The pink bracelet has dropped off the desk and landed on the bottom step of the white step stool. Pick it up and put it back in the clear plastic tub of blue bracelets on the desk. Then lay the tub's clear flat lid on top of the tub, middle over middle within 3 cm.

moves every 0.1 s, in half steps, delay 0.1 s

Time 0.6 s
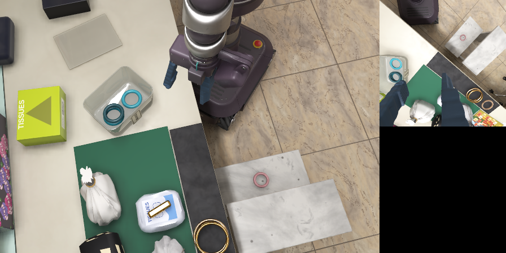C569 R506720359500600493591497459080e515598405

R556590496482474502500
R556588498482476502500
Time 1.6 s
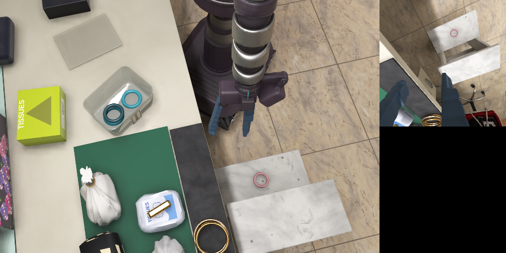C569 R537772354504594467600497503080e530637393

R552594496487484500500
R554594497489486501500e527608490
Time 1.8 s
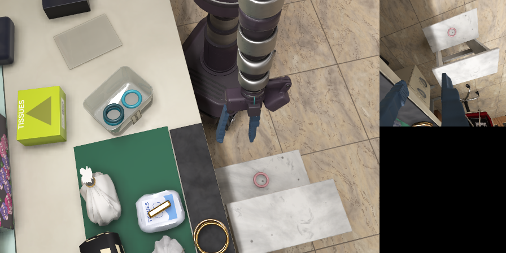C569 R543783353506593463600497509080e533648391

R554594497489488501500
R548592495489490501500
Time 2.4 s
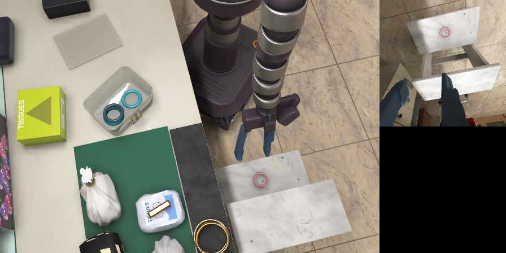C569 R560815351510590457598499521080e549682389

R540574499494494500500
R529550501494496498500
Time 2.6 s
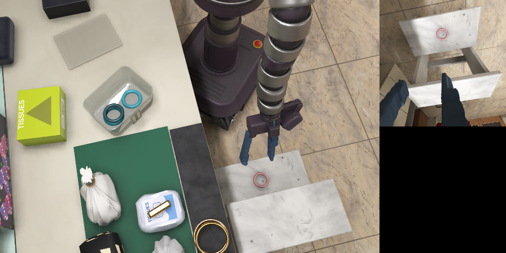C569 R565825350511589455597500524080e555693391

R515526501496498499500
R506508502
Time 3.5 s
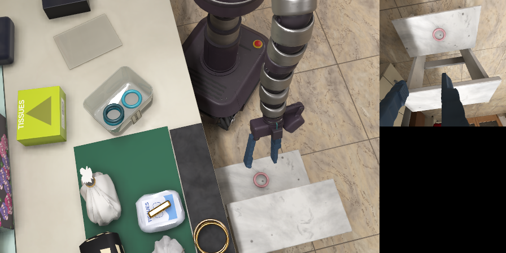C569 R568830350512588454597500525080e559702393

hold
hold
R499500502
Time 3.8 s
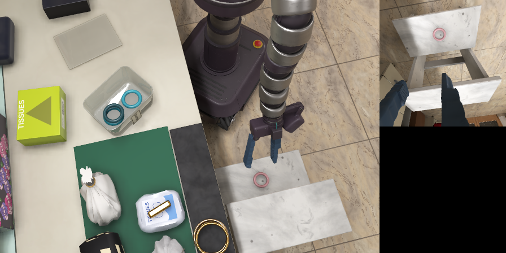C569 R568830349512588454597500525080e558702393

R499506502e500512500
R499516502e500520500
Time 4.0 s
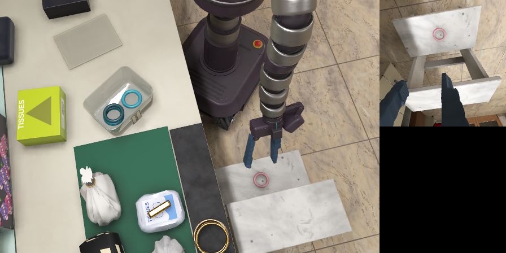C569 R568830349512588454597500525080e558702393

R501526503e501530498
R501534503e499540497
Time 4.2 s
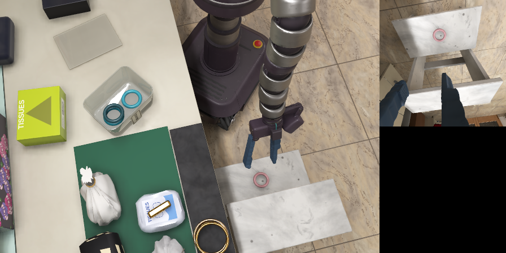C569 R568832350512588454597500525080e558704393

R498540499e500546500
R497550501e499556502
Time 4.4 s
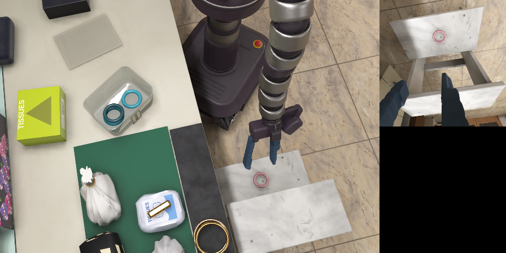C569 R568837350512588454597500525080e558708393

R499544502e499550502
R500530500e502536501
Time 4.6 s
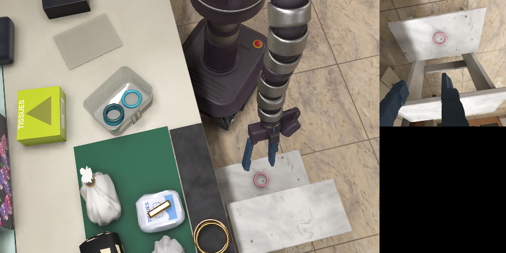C569 R568843350512588454597500525080e558714393

R500530500e503536499
R500536500e503542499
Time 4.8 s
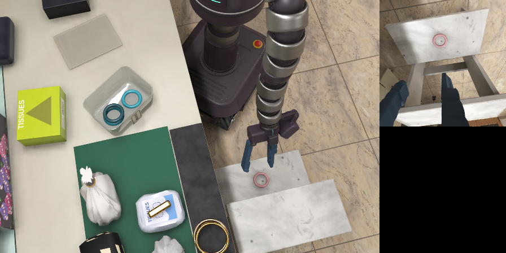C569 R568847350512588454597500525080e558719393

R499538502e500544500
R499540502e500546500
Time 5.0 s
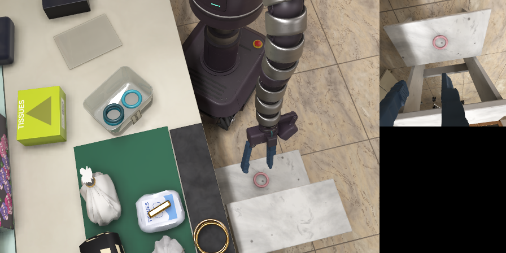C569 R568851350512588454597500525080e558723393

R502538501e500544500
R502532501e502536501
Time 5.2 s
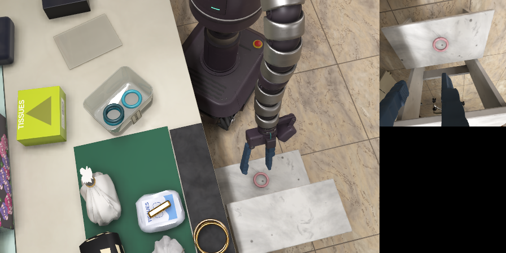C569 R568856350512588454597500525080e558728393

R499526502e500532500
R497526501e498530499
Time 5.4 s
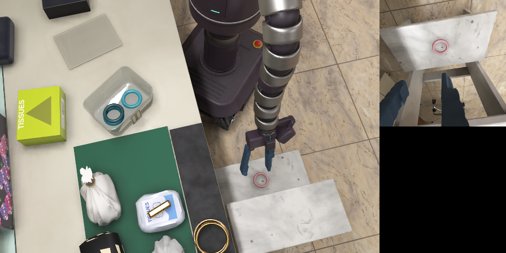C569 R568860350512588454597500525080e558732393

R498526499e500530500
R500528500e500532500
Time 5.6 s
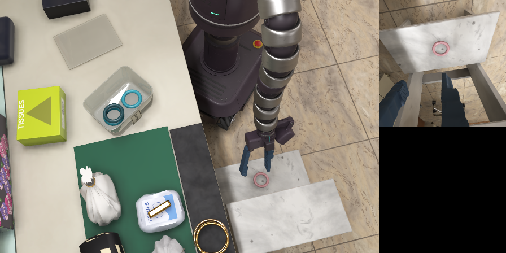C569 R568864350512588454597500525080e558735393

R499526502e500532500
R499524502e500528500
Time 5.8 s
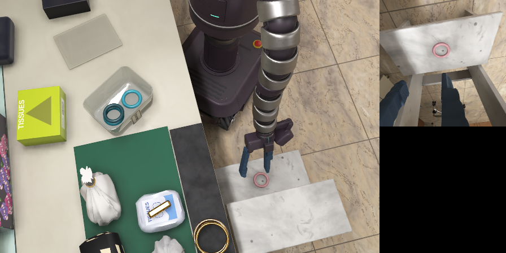C569 R568867350512588454597500525080e558739393

R500522500e501528498
R500530500e503534499
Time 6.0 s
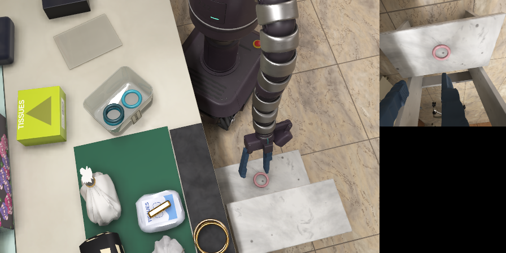C569 R568870350512588454597500525080e558742393

R499538502e500544500
R499534502e500540500
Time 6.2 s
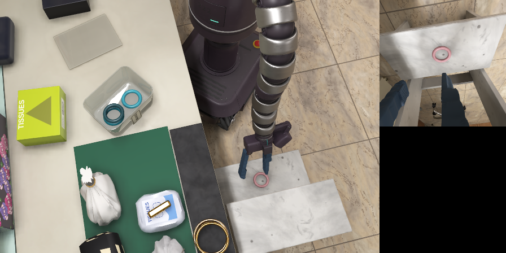C569 R568874350512588454597500525080e558746393

R500534500e500538500
R500534500e500538500
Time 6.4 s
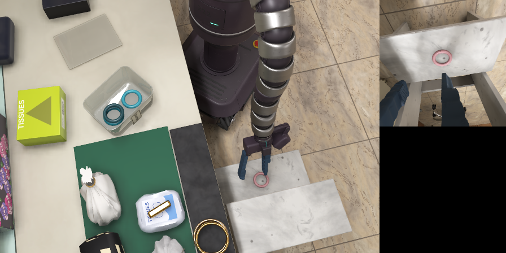C569 R568878350512588454597500525080e558750393

R499530502e500536500
R499522502e499528497
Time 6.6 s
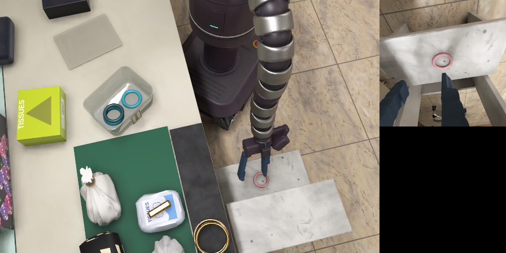C569 R568883350512588454597500525080e558755393

R500512500e501518498
R500504500
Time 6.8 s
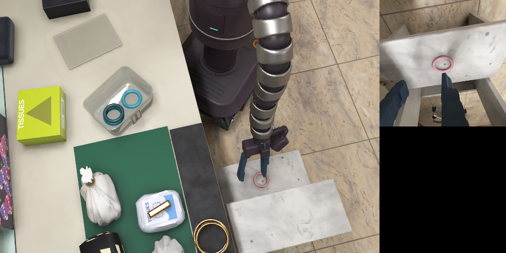C569 R568886350512588454597500525080e558757393

hold
hold
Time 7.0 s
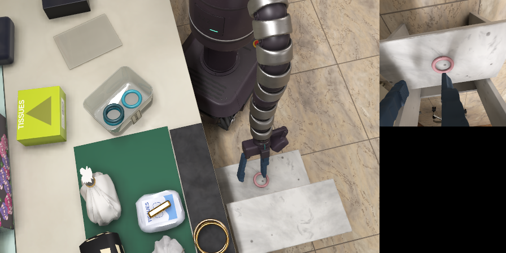C569 R568886349512588454597500525080e558758393

R499498502
hold
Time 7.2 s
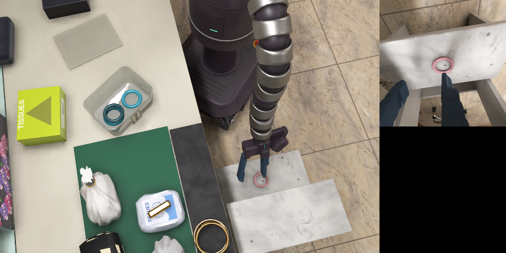C569 R568887350512588454597500525080e558758393

R500498500
R501510498
R502522494
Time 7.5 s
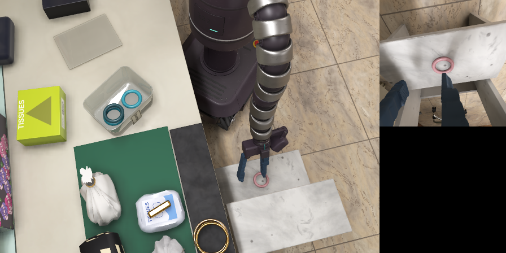C569 R568887350512588454597500525080e558758393

R503530491
R501534490
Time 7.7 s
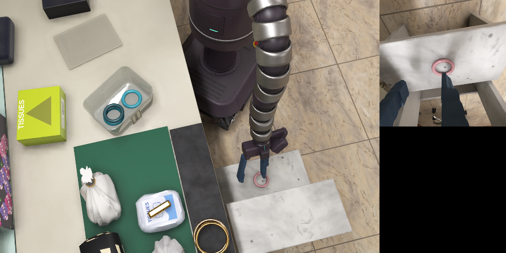C569 R568890349512588454597500525080e558761393

R500530494
R501520498
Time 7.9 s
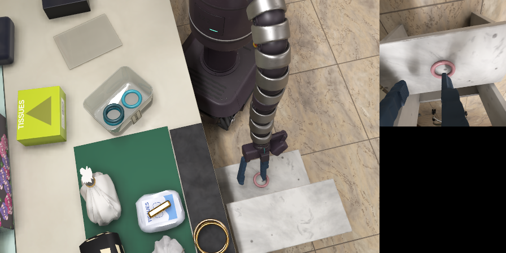C569 R568894347512588454597500525080e558766394

R500516500
R499514502
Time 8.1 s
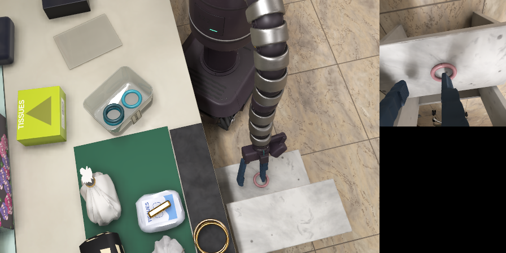C569 R568897347512588454597500525080e558769394

R498506512
R494500523
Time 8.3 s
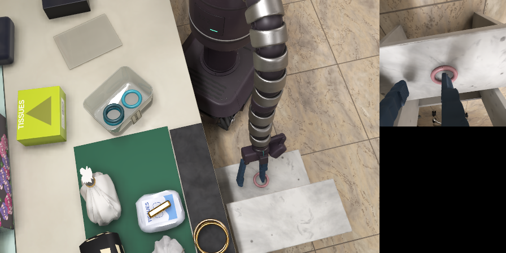C569 R568899347512588454597500525080e558771395

R491498533
R488500540
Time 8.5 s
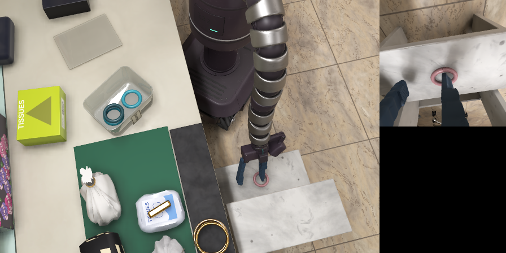C569 R568899349512588454597500525080e558771396

R489498539
R490496530
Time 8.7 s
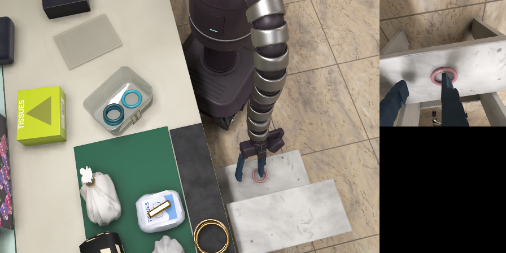C569 R567899354512588454597500525080e558771397

R495482515
R503468505504498499500
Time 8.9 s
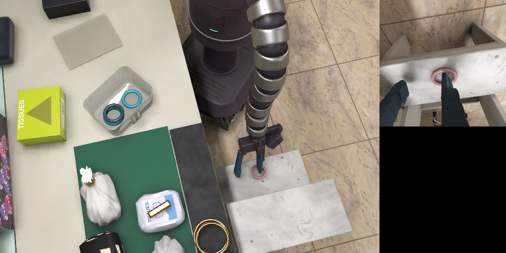C569 R566899357512588453597500525080e558770398

R521474501515496499500
R534488499526496498500
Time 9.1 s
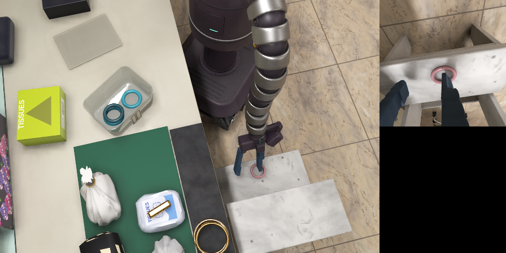C569 R566896358512588455597500526080e558767397

R536496500530496498500
R529496501528496497500
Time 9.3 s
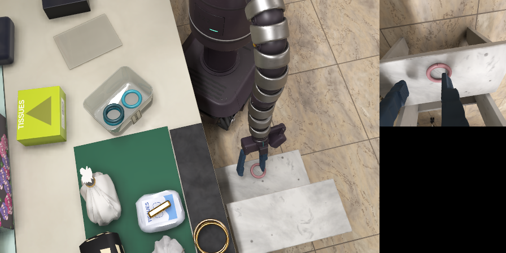C569 R570895358514592462596497527080e558763394

R525494500524496498500
R520496505520496498500
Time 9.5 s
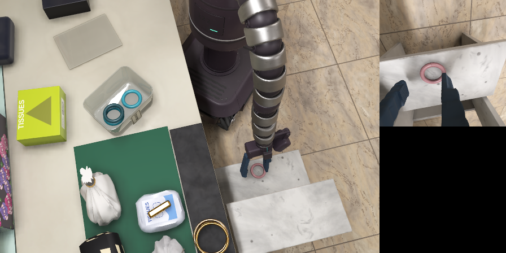C569 R573895358515595472596493527080e556762390

R516494501513498498500
R510494501
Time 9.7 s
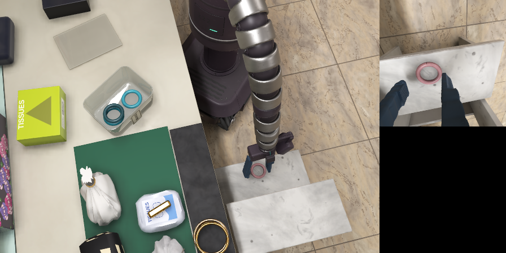C569 R575895358515597480596491528080e553762389

hold
hold
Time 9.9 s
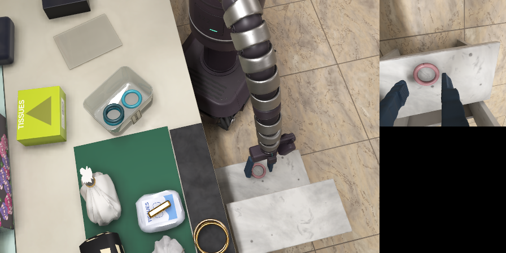C569 R576894358515597482596490527080e552762388

hold
R499506504501496498500
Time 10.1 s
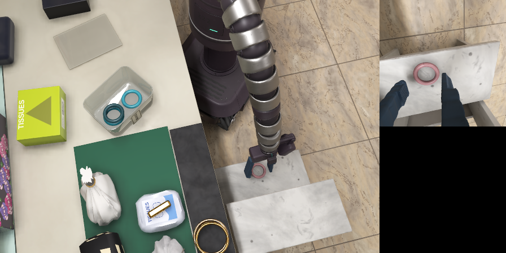C569 R576894358515597483596490527080e552762388

R498516506
R499520504500496500500
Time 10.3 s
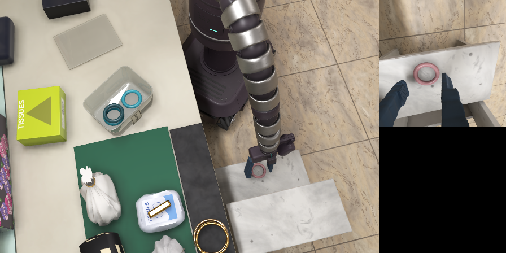C569 R576895358516597483595489528080e550763388

R499520502
R499514502
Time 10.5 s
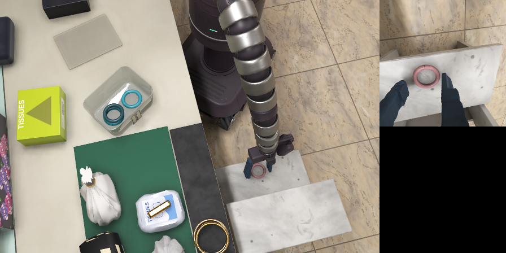C569 R576898358516597484595489530080e550766389

R500508500e508508501
hold
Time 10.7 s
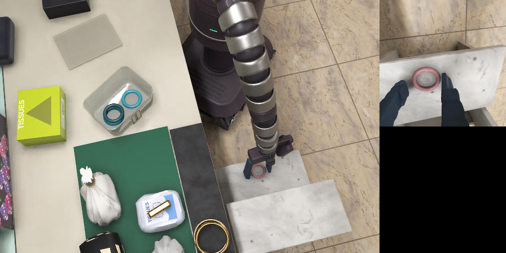C569 R576900358516597484595489530080e549768389

hold
hold
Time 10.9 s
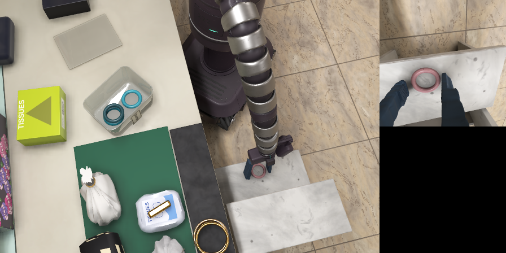C569 R576901358516597483595489530080e550769389

R499498502500500500470
hold
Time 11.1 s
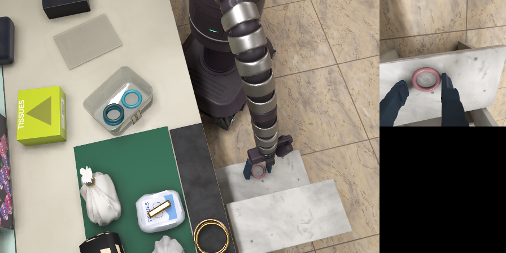C569 R576900358516597483595489530080e550769389

hold
R500496500
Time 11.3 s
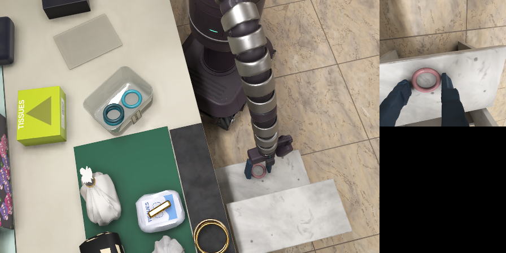C569 R576901358516597483595489530067e550769389

R500494500
R499480504
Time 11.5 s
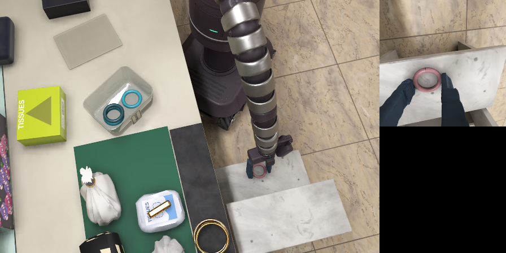C569 R576901358516597483595489530066e550769389

R498460506
R499438508
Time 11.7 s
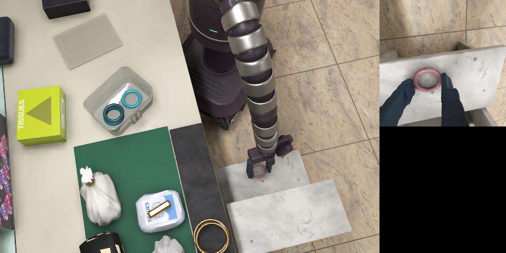C569 R576899359516597483595489530066e550767389

R499426510
R499436510
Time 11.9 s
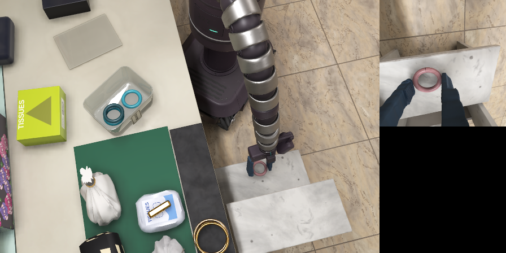C569 R576893359516597482595489530066e551760388

R497456508
R499478504
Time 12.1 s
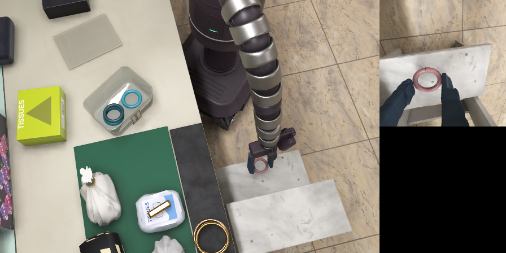C569 R576886360516597482595490530066e552752388

hold
hold
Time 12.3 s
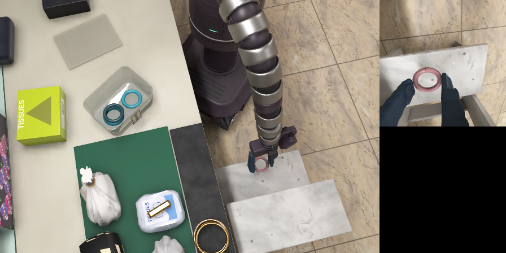C569 R576883361516597483595490530066e552750388

hold
R494478504498498499500
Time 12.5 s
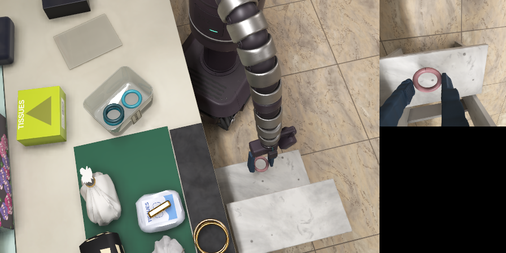C569 R575883361516597484595489530066e551750388

R487456506
R476438509499496502500
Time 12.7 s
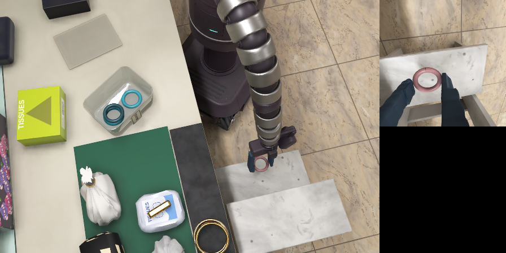C569 R575882361516597483595489530066e550748389

R472430509501494503500e463444523
R473434512502494501500e462450525
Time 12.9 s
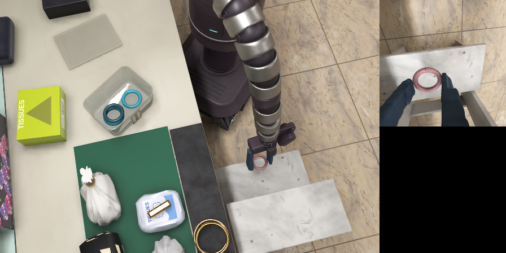C569 R572875362516597482594491531066e549742391

R482450509501494498500e469464523
R489464507
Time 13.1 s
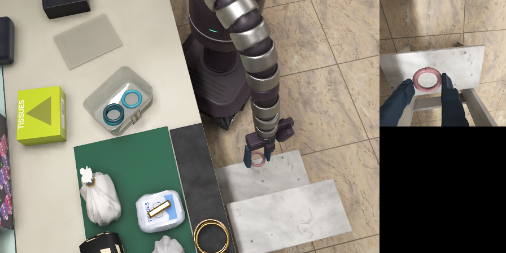C569 R569868363515597482594492534066e546736394

R490468505503498499500
R489468507502496501500
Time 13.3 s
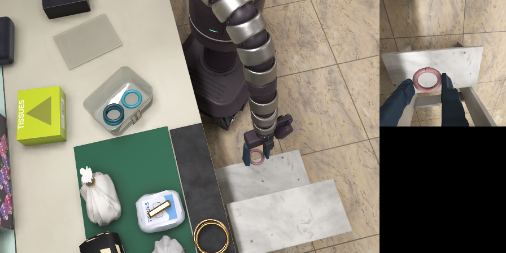C569 R568864364515597482593492535066e544733397

R487468506
R485468506500498500500
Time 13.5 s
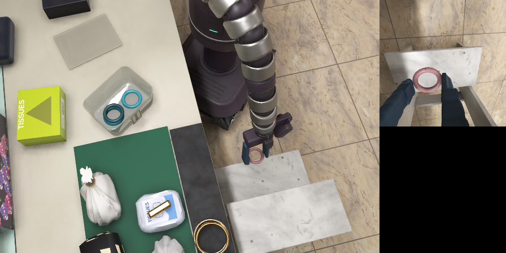C569 R567861364516597483593491536066e543730399

R485464506
R490460509499496502500
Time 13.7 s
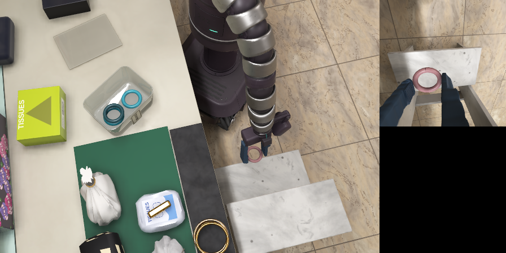C569 R565858364516597483593491536066e544727400

R489458513501494504500
R492458518501492504500
